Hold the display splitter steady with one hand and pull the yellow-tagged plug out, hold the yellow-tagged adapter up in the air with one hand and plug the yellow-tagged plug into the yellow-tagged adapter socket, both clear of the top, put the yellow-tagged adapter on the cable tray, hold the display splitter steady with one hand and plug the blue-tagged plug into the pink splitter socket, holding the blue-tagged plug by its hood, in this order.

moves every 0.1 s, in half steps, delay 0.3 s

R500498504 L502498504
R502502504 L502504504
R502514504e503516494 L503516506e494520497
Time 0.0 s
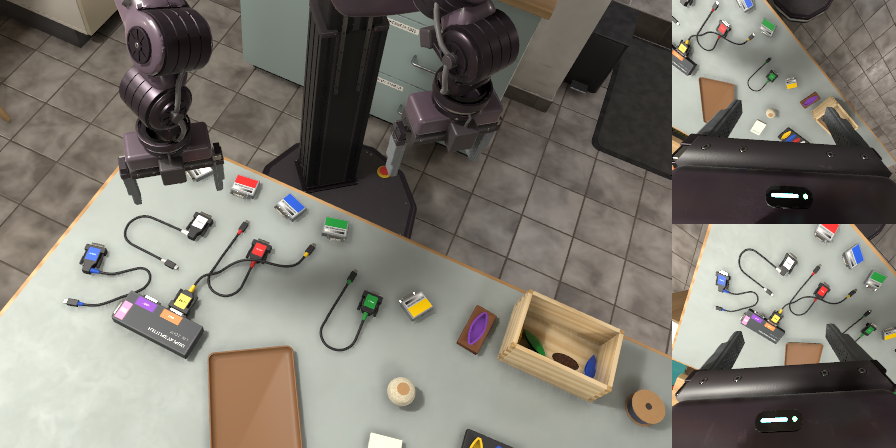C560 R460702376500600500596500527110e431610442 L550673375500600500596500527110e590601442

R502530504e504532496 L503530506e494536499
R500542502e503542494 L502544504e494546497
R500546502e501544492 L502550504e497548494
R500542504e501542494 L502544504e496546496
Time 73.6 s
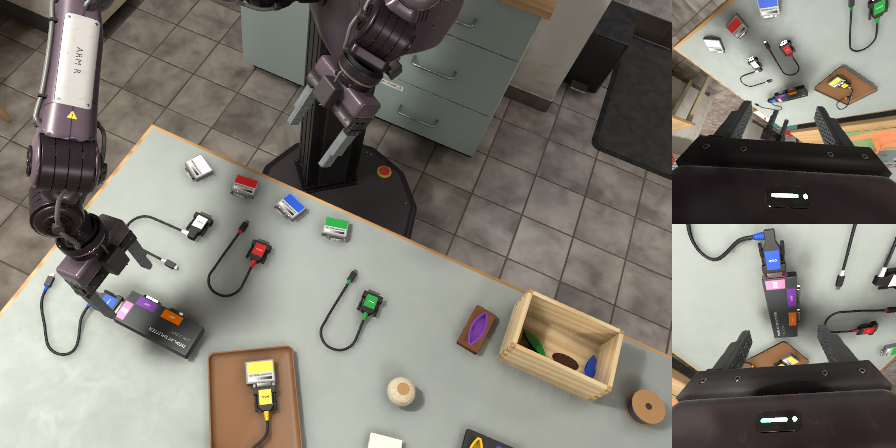C560 R438740351528595486543500590088e427651435 L508698399456585471555500416084e610630441

hold
hold
hold
hold
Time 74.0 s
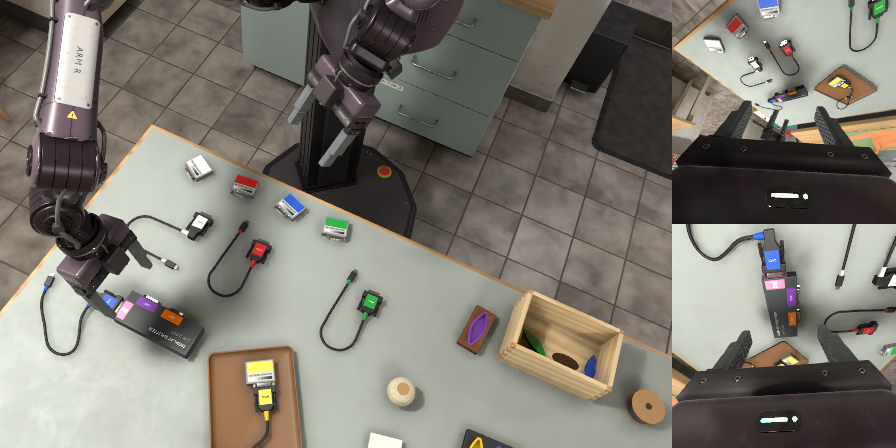C560 R438740351528595486543500590088e427651435 L508698399456585471555500416084e611630441

hold
hold
hold
hold
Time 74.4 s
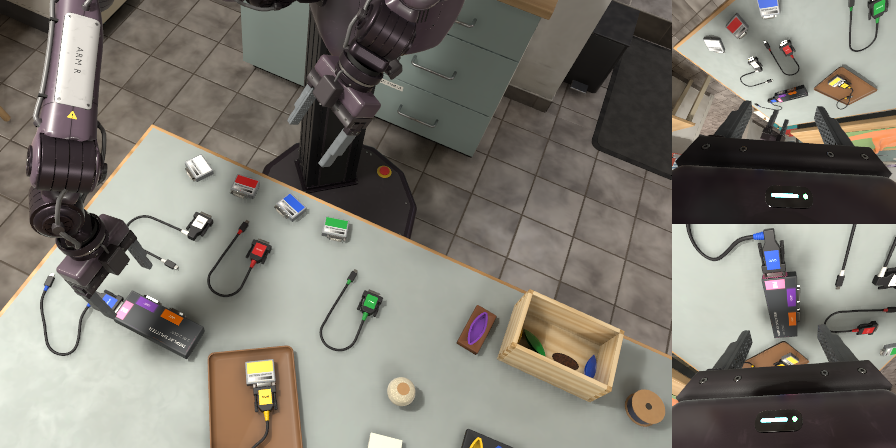C560 R438740351528595486543500590088e427651435 L508698399456585471555500416084e611630441

done
